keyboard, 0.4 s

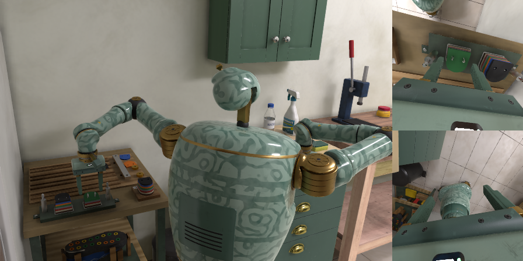R 428 628 1241, 0 100 0, 87 0 -49, 110. L -375 629 1126, 0 100 -1, -91 -1 -42, 62. Base. Camera 1564, 1 33 94, 100 -2 0

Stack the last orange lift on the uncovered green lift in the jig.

L> d13 r36 w63 e15 z4
